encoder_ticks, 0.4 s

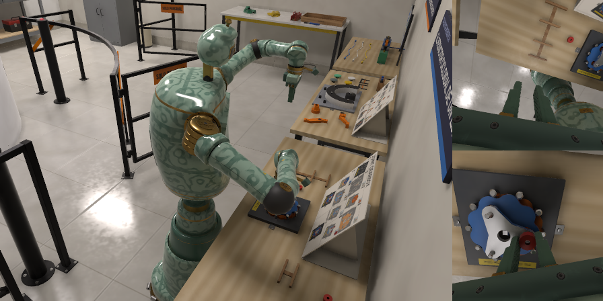R joints 78 40 -98 122 -141 97 59, 353 -142 70, 1 0 -100, -8 -100 0, 26. L joints 119 55 -92 114 -114 125 -2, 400 252 349, 0 0 -100, -31 -95 0, 22. Torso joints 383. Base. Camera 165 -1168 968, -3 84 -54, 100 6 4
2932,2508,935,3434,441,3152,2719,26,3404,2678,1002,3345,750,3474,2029,22,383,0,0,2048

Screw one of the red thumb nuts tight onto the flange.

2844,2517,1036,3434,378,3235,3205,0,3406,2677,1002,3345,750,3475,2030,22,382,0,0,2048
